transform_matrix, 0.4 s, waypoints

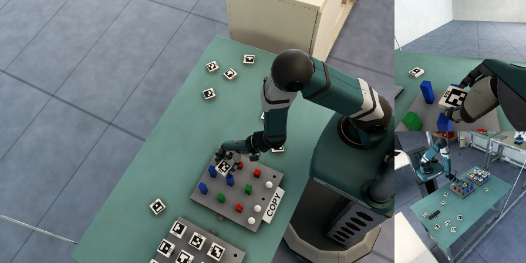R 411 278 124, 8 64 -77, 99 -11 1, 27, tips 15 17 125, 15 73 125, 7 44 63. Base. Camera 86 622 1322, 36 -31 -88, -82 -55 -15
matrix: 0.074 0.994 0.081 0.411 0.765 -0.108 0.635 0.278 0.640 0.015 -0.768 0.124; gripper: 0.027; thumb: 0.015 0.017 0.125; index: 0.015 0.073 0.125; middle: 0.007 0.044 0.063
base: 0.000 0.000 0.000

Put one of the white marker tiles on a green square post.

matrix: -0.070 0.997 -0.036 0.380 0.765 0.077 0.640 0.364 0.641 0.017 -0.768 0.107; gripper: 0.012; thumb: 0.016 0.027 0.123; index: 0.016 0.063 0.123
